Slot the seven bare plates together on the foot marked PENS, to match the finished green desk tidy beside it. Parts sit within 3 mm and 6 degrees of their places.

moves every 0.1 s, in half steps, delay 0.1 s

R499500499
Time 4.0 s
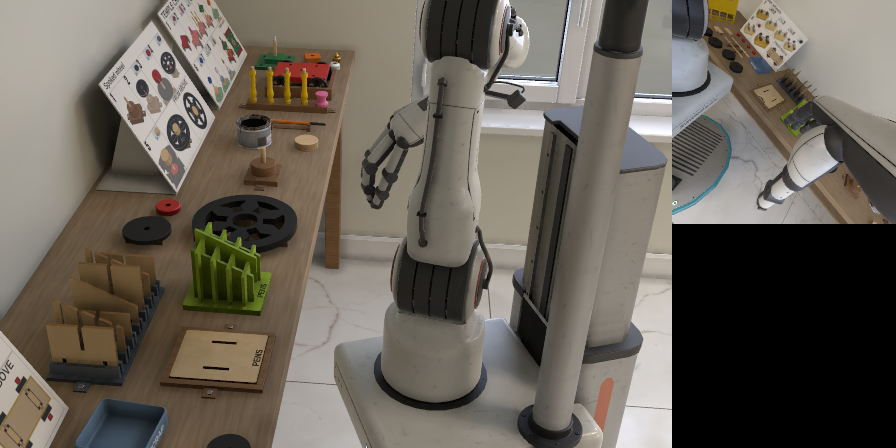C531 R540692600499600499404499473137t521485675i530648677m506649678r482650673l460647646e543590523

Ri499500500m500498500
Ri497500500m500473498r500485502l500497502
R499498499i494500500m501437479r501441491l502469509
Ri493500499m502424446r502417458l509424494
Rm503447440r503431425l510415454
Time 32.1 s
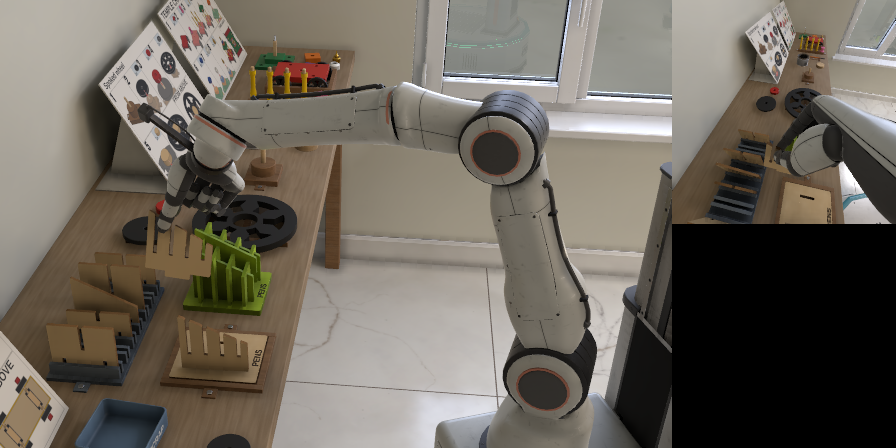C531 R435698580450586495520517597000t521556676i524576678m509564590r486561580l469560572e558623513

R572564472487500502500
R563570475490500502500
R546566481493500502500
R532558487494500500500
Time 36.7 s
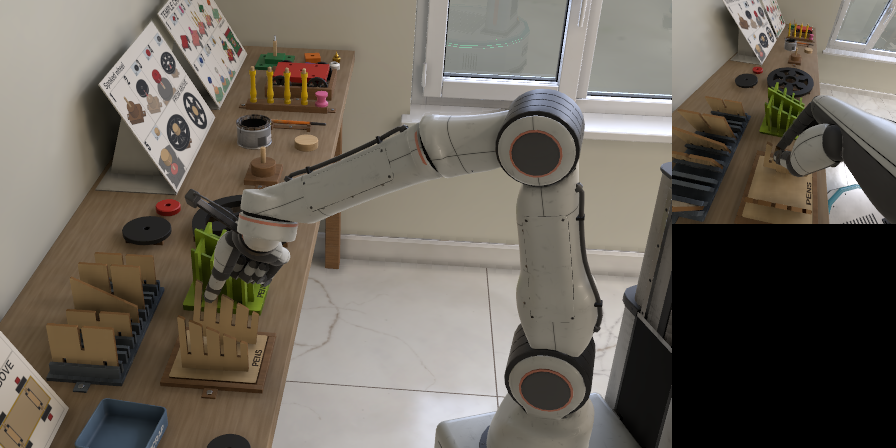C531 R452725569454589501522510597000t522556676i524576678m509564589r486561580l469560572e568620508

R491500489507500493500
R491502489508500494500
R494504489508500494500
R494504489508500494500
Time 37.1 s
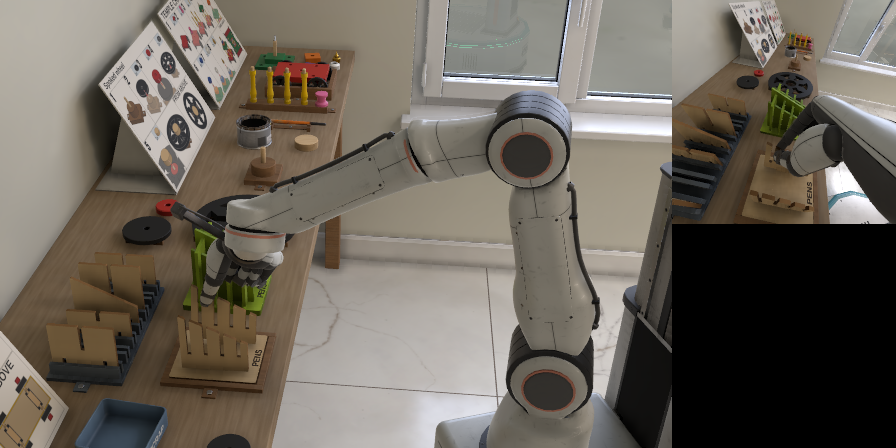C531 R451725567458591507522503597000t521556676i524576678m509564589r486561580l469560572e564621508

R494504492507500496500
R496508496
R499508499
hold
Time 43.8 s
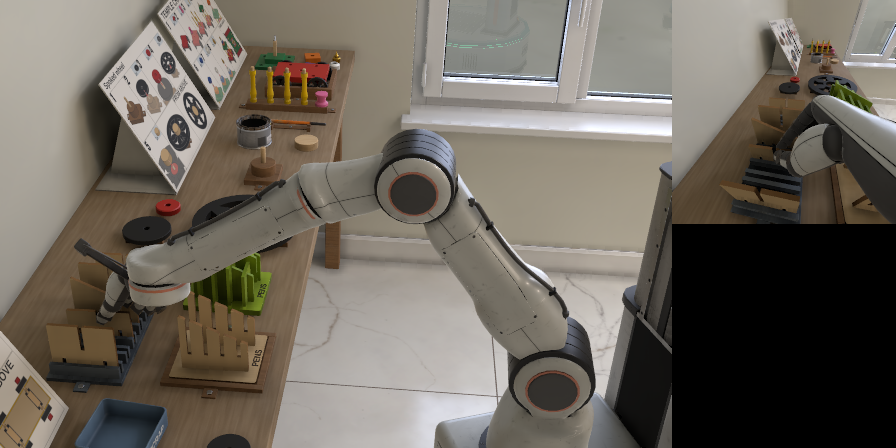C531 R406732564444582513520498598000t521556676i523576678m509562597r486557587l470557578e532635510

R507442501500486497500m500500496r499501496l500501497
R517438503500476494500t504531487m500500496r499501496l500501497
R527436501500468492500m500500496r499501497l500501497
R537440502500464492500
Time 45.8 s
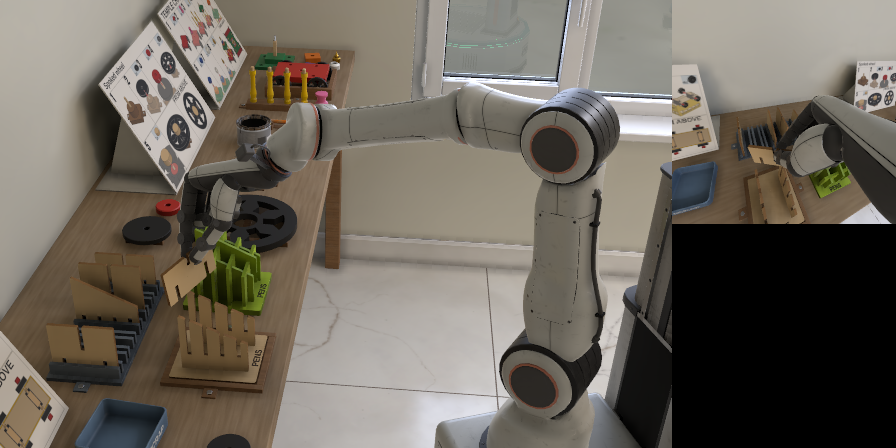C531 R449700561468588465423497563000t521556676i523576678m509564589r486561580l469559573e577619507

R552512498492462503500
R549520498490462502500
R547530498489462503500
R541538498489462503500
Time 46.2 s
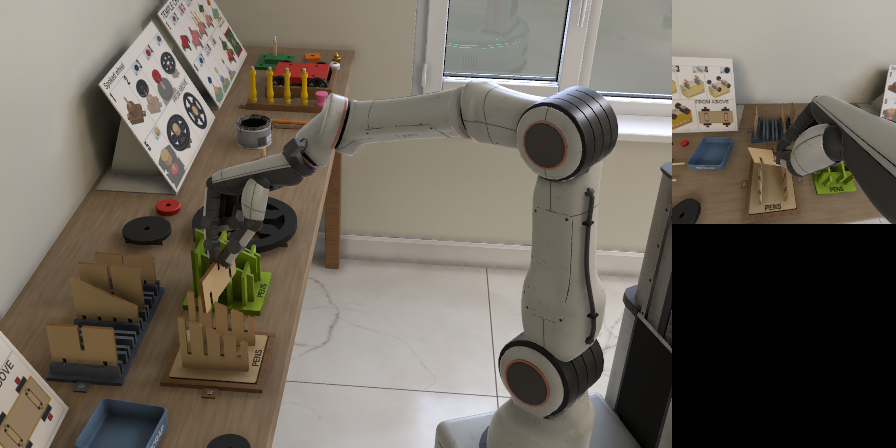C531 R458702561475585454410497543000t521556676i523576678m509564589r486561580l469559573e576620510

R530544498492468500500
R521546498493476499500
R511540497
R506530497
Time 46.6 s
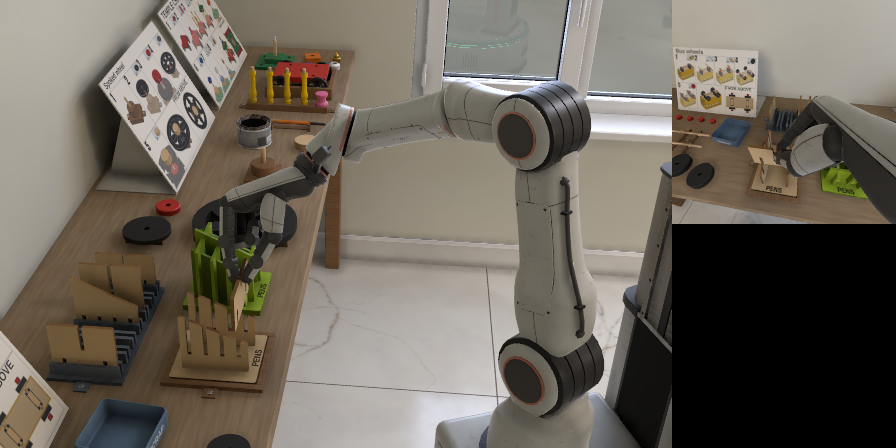C531 R466711560485582445402497521000t521556676i523576678m509564589r486561580l469559573e568622520

R503516497
hold
hold
hold
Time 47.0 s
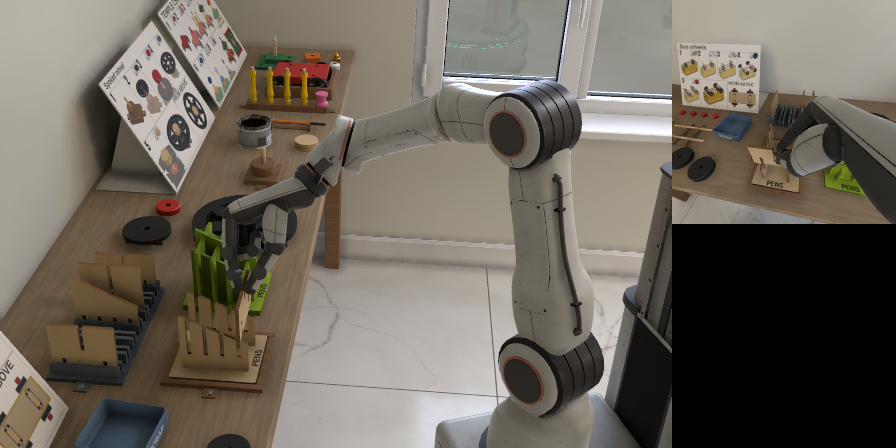C531 R466714560486582444402497521000t521556676i523576678m509564589r486561580l469559573e568622521

hold
hold
Rt505531487
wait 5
R500500497
hold
hold
hold
hold
R499500499
R499502499497500500500
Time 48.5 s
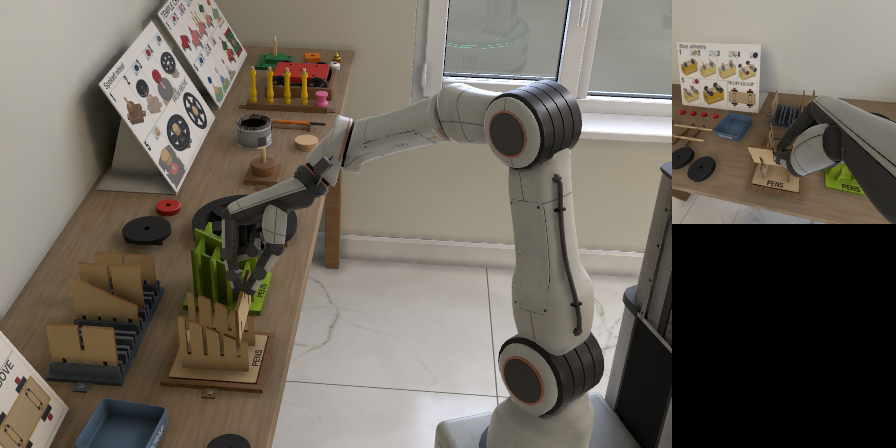C531 R466714560486582444402497521000t521556676i523576678m509564589r486561580l469559573e568622521

R497506497494502500500
hold
R499502499497502500500
R499504499
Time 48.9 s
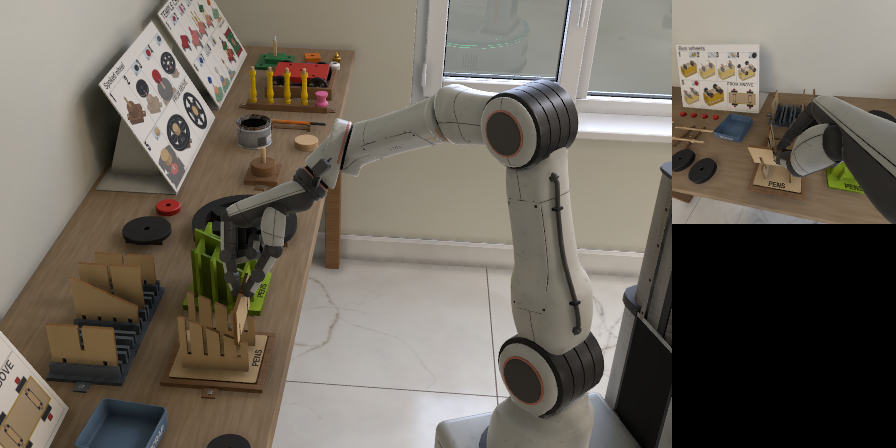C531 R466715559486580442402498522000t521556676i523576678m509564589r486561580l469559573e567622522

R500508497
R501510499
R501510499
R501510499
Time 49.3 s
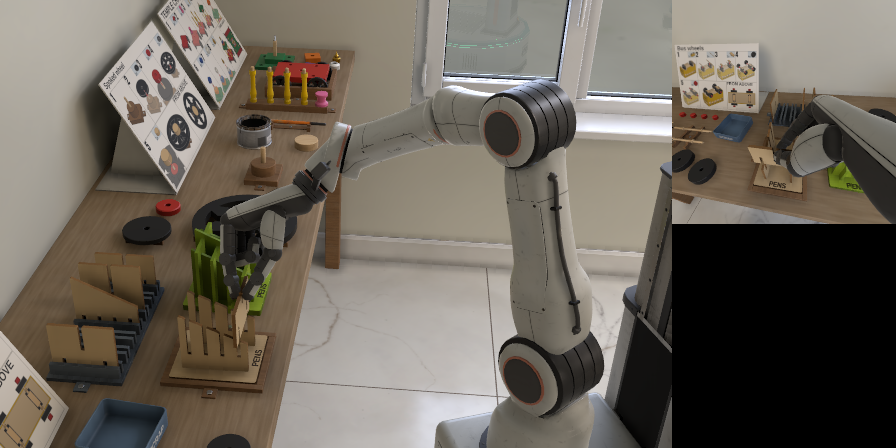C531 R465717559485580442402498522000t521556676i523576678m509564589r486561580l469559573e566623522

R501510499
R500510500
R500510500
R501510499
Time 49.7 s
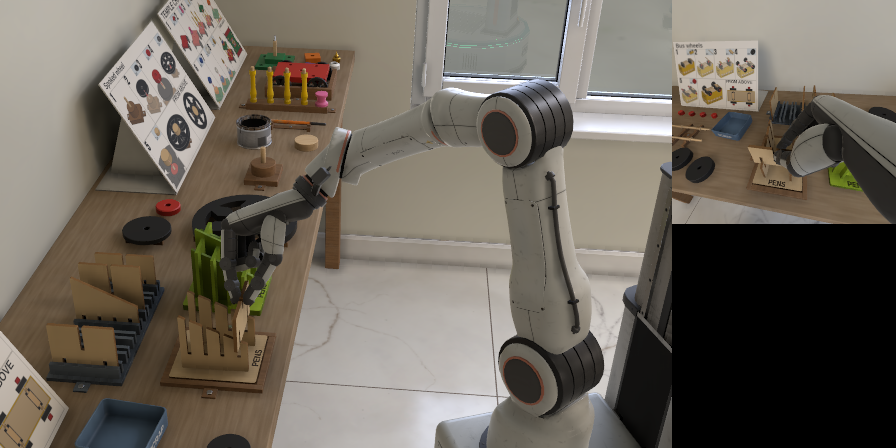C531 R465720559485580442402498522000t521556676i523576678m509564589r486561580l469559573e565623524

R501510499
R501510499
R501510499
R501508499
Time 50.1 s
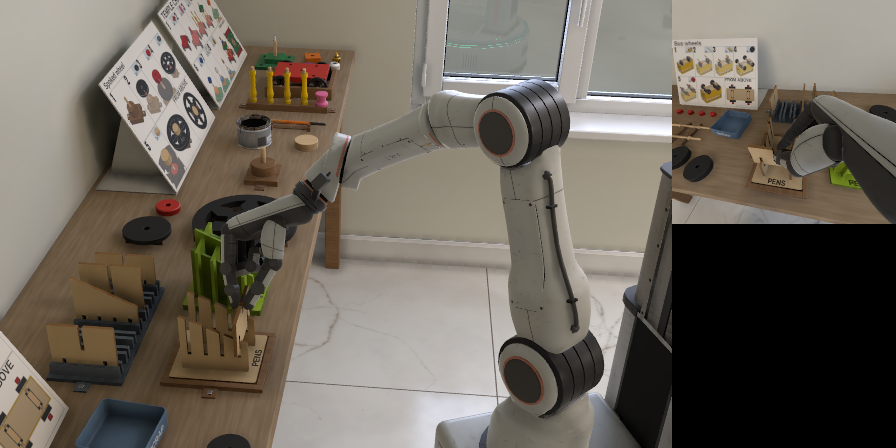C531 R465722559485580442402498522000t521556676i523576678m509564589r486561580l469559573e565623524

hold
hold
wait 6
R500502500
R500506500
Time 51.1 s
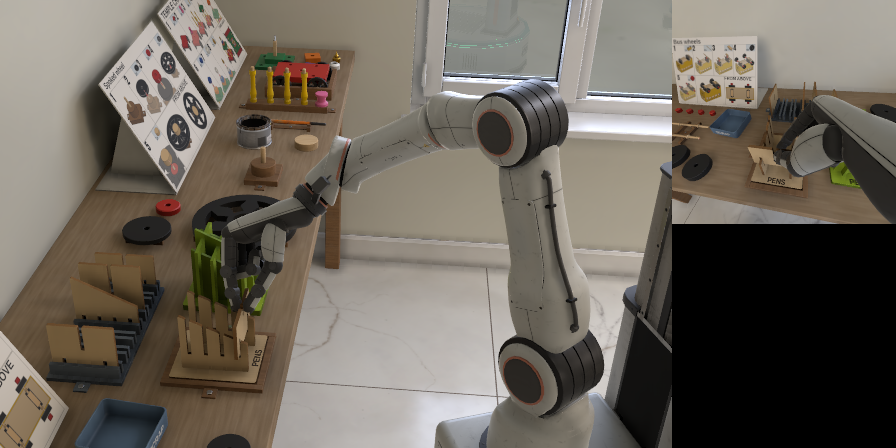C531 R465723559485580442402498522000t521556676i523576678m509564589r486561580l469559573e565624525

R501510499
R501510499t506531487
R501510499
R501510499
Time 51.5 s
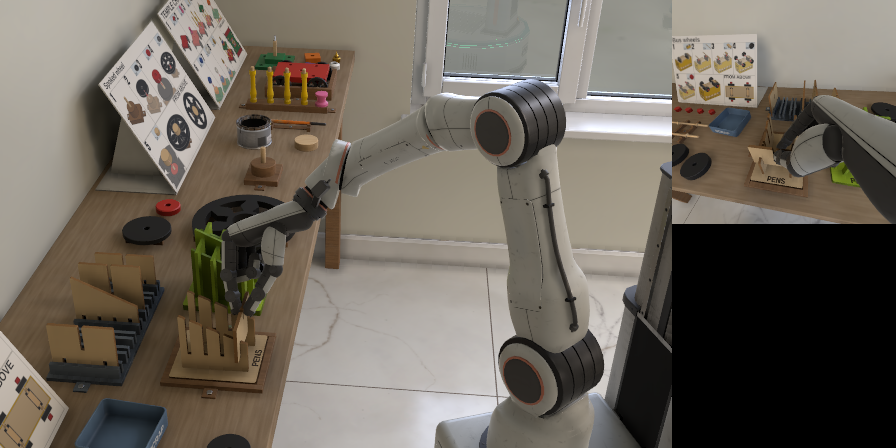C531 R465725559485580442402498522000t521556676i523576678m509564589r486561580l469559573e564624525

R501510499
R501510499
R501510499
R501510499
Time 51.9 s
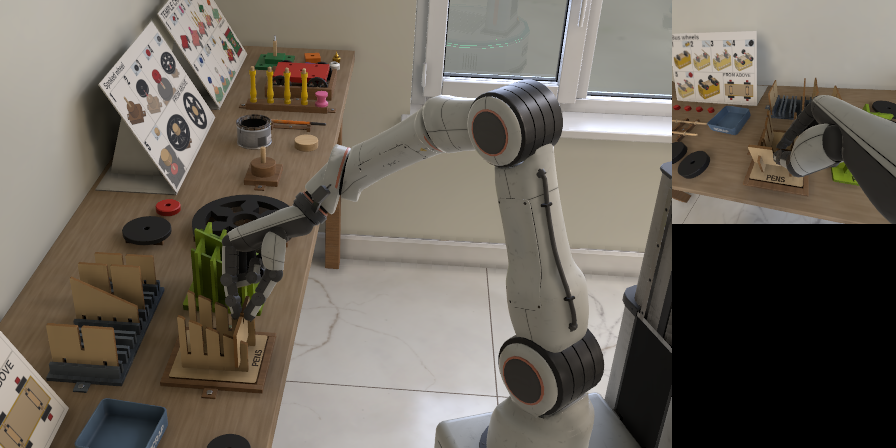C531 R465728559485580442402498522000t522556676i523576678m509564589r486561580l469559573e563624527

R501510499
R501510499
R501510499
R501510499
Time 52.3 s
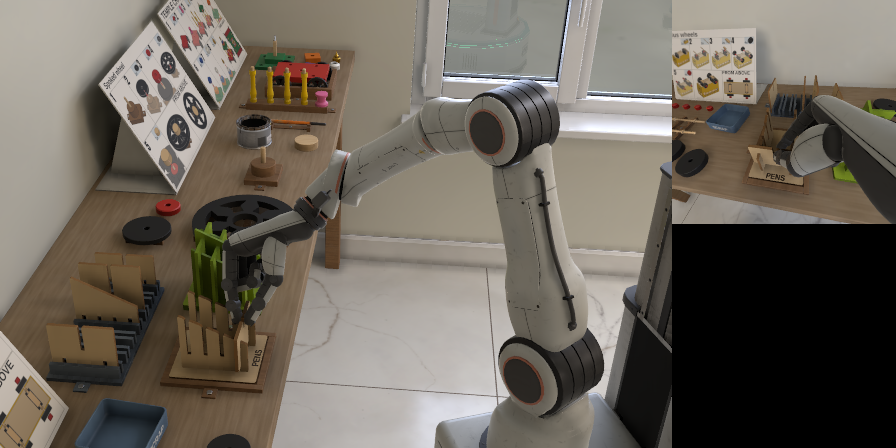C531 R465730559485580442402498522000t522556676i523576678m509564589r486561580l469559573e562625527

R500510500
R500510500
R500508497
R500506497
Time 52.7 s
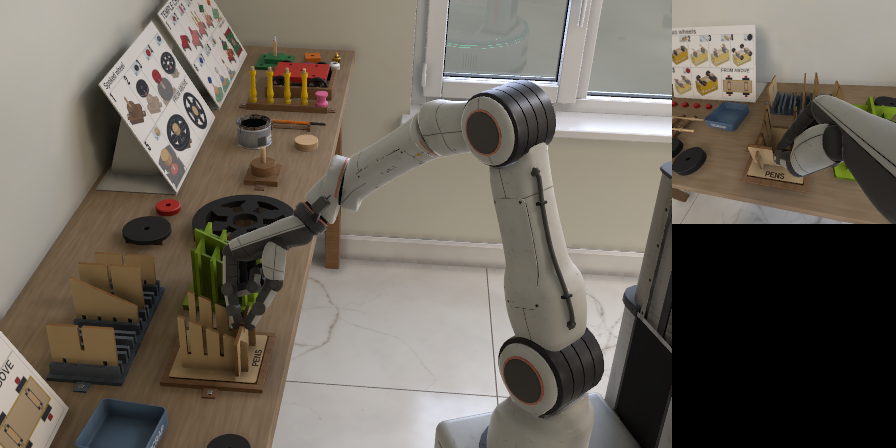C531 R465733559485580442402498522000t522556676i523576678m509564589r486561580l469559573e561625529

R501502499
R501498499
hold
hold
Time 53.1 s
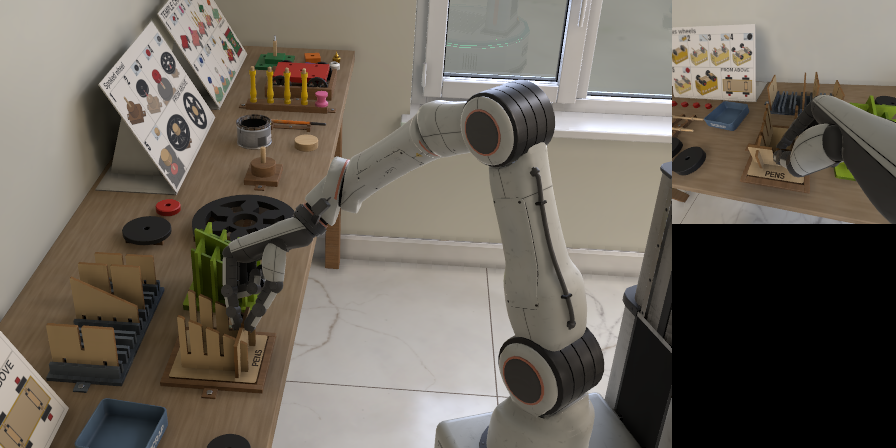C531 R465733559485580442402498522000t522556676i523576678m509564589r486561580l469559573e561625529

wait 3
Rt503516495i503484494
Rt500501500i500499500
Rt500499500i500501500
Rt500499500i499501500
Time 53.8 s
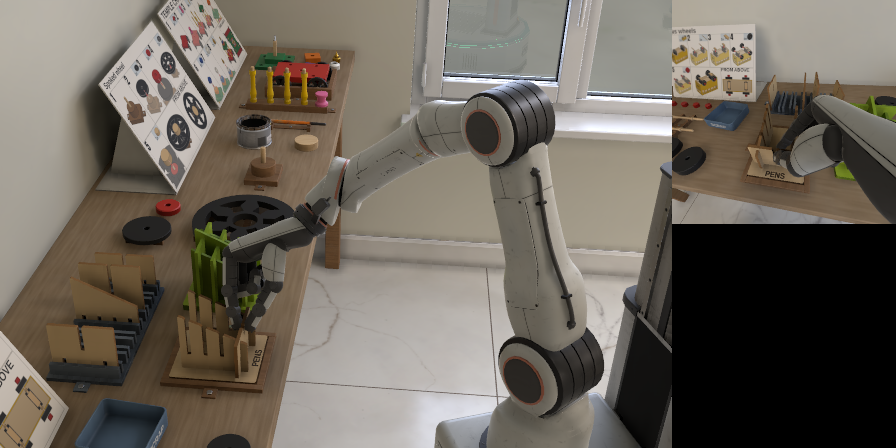C531 R465733559485580442402498522000t521554676i523577678m509564589r486561580l469559573e561625529

Rt501499499i500502499
Rt501498499i500502499
Rt501497499i500503499
Rt500498500i499503500
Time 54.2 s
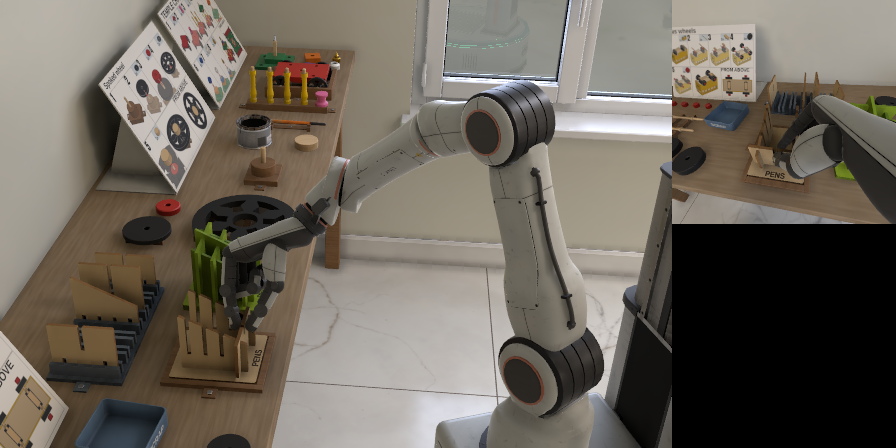C531 R465733559485580442402498522000t522552676i523579677m509564589r486561580l469559573e561625529

R501490499m500500503r500499502l500499502
R501476499500502500500t499500501i499502501m500499507r500496505l501497504
R497464503503510500500m500499505r500497509l501497508
R493460507506520497500i500501500m499499509r500499506l500499505
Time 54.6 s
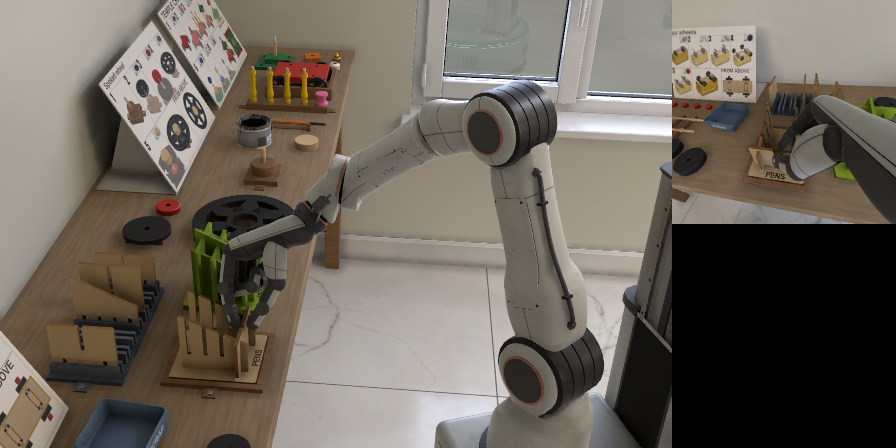C531 R465730559484580442403498524001t522550676i522583678m510563594r486558583l469557576e564624526

R486462511507526496500m499500506r500500503l500499503
R478462517511532494500m499501506r500500503l500500502
R469468523511534494500m500500503l501500502
R462470527511536494500m500500503r500500503l501500502
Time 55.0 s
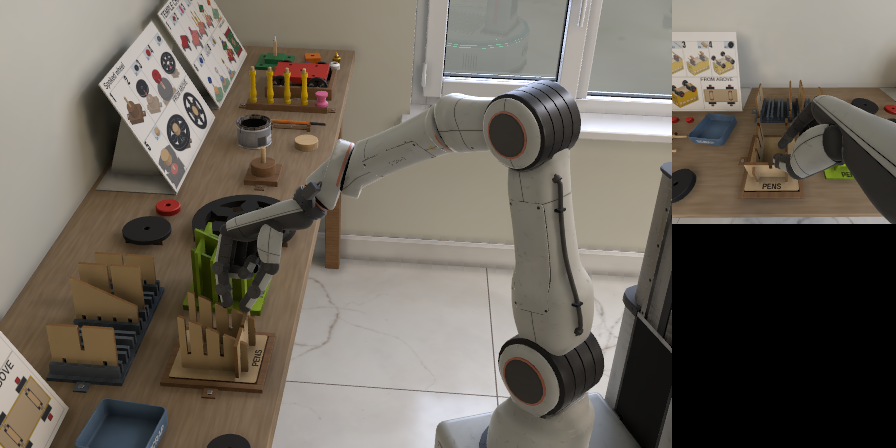C531 R462723563478583449408500540001t521550676i523583678m509562601r486558589l469556581e568622519

R457476533511536494500m500500503r500500503l501500503
R454480533511536494500m500500503
R454484533508536494500t500499500r500500502
R454486533507534496500
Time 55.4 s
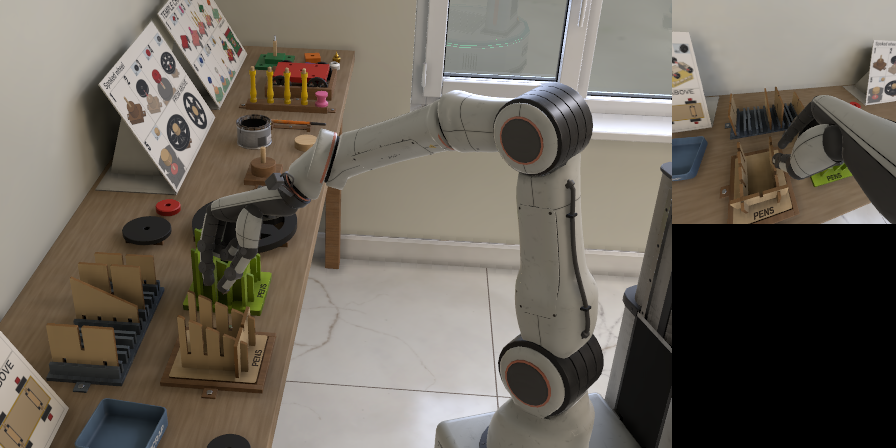C531 R451718571470588464424501565001t521550676i523583678m509562605r486558593l470556584e569621514

R457490533507530496500
R458492532506528497500
R458494529504528499500
R458496529504528499500
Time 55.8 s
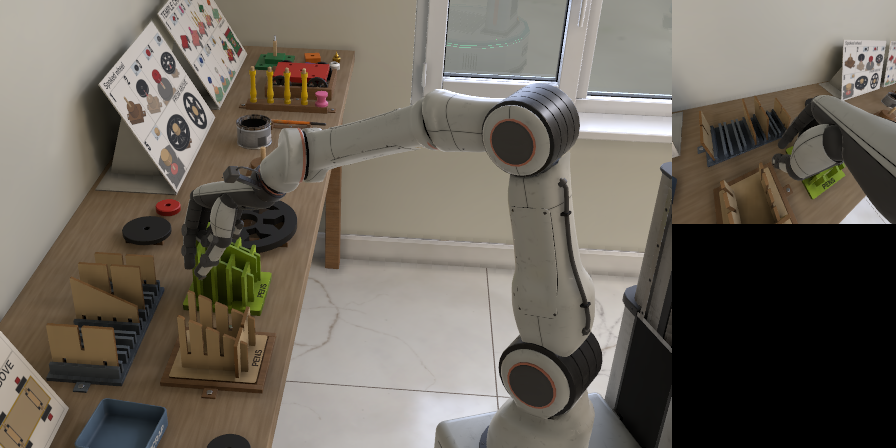C531 R442716579466590473441501581002t521549676i523583678m509562605r486558594l470556584e564622516

R459498530504528499500
R459500530503528500500
R457502530501528501500
R451504536501532501500
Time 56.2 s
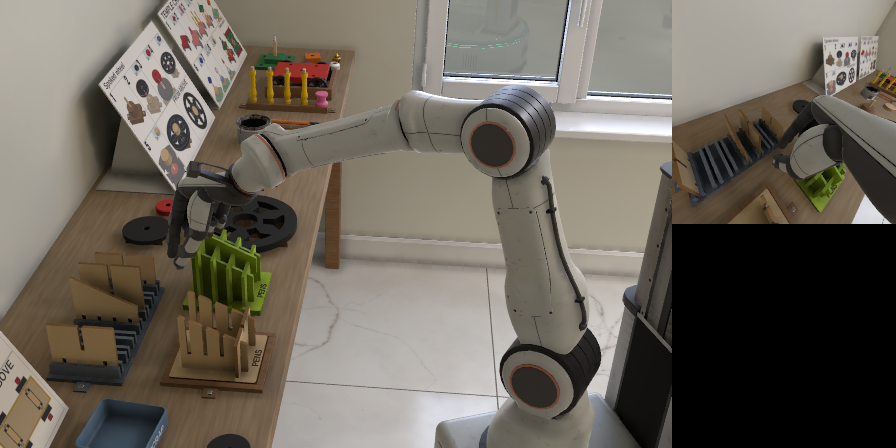C531 R432716586462591482459501591002t521549676i523583678m509562605r486558594l470556584e556624519

R448506539503536503500
R447508540504538504500
R447508537503538506500
R448514536503538506500
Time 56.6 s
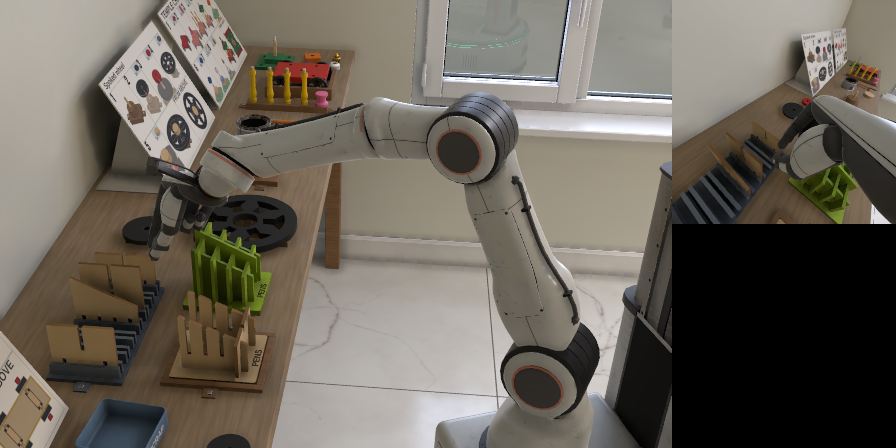C531 R422717594457590492480500598002t521549676i523583678m509562605r486558594l470556584e547628522

R454518533504536507500
R458520526506534508500
R466520520504532507500
R476520513503526506500
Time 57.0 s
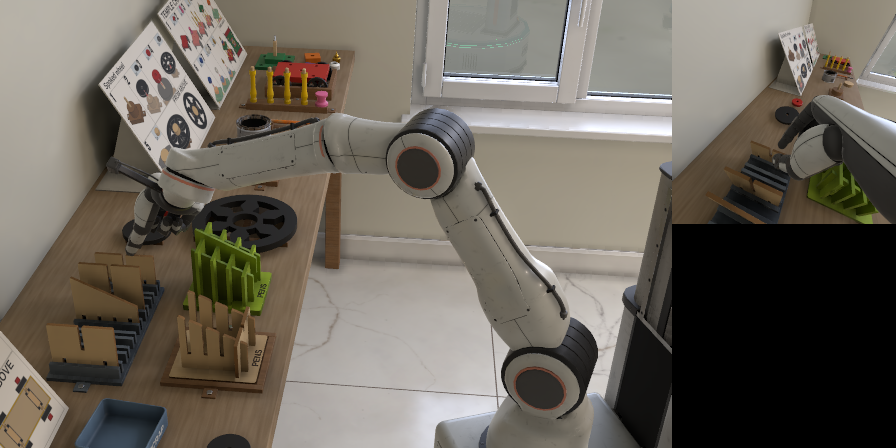C531 R411721601452588505506498600002t521549676i523583678m509562605r486558594l470556584e535636525

R486516506503518503500
R496506501
hold
hold
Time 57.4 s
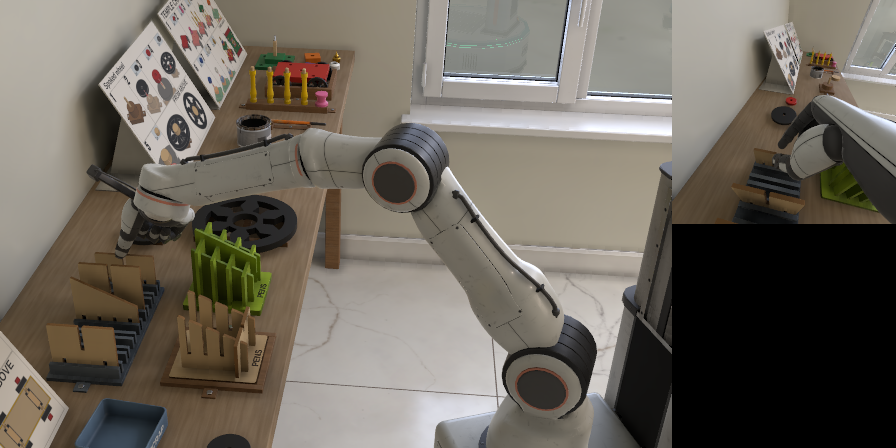C531 R407724604451586513520497598002t521549676i523583678m509562605r486558594l470556584e528641525

hold
R501498499
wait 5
R504496499
hold
hold
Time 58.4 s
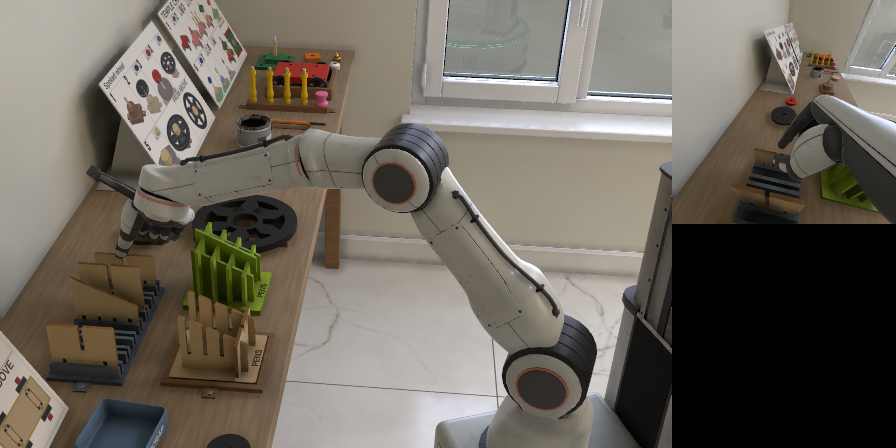C531 R408724604451586513520497598002t521549676i523583678m509562605r486558594l470556584e528641525

hold
R497506500
R493516502
R490520502
R490518502
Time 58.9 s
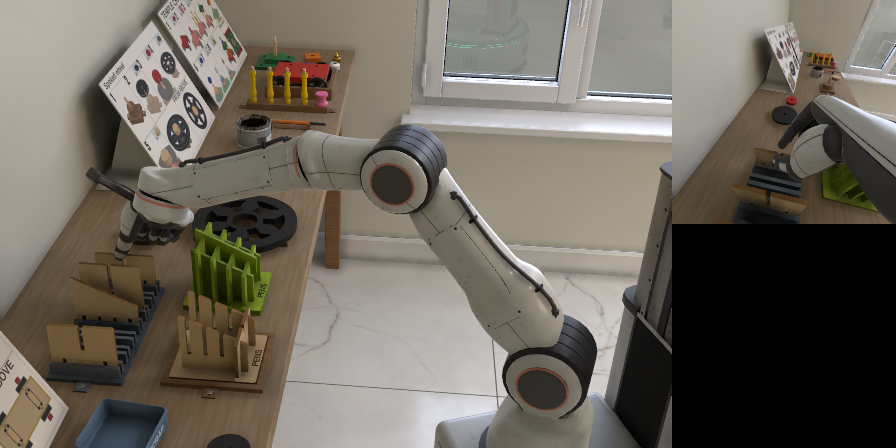C531 R407726604452587513520497598002t521549676i523583678m509562605r486558594l470556584e527642526

R493516502
R493514502
R497506500
hold
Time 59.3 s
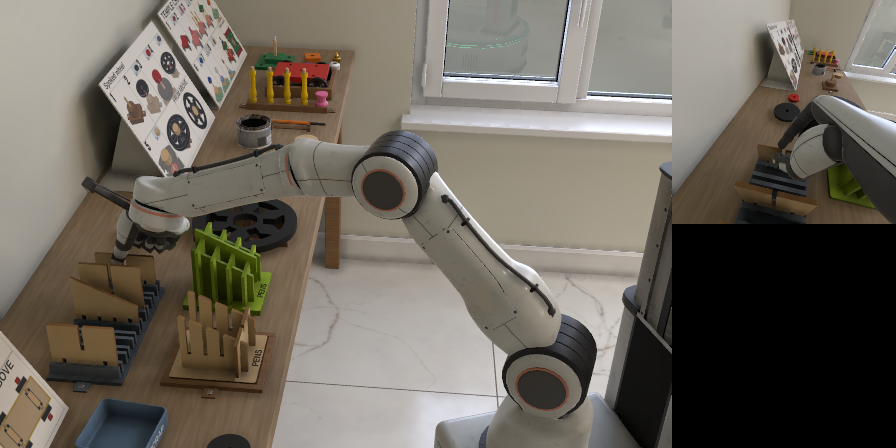C531 R404730604452587513520497598002t521549676i523583678m509562605r486558594l470556584e524645527

hold
R503498500
Rt500502500i500499500
Rt500505500i500497500
Ri500496500
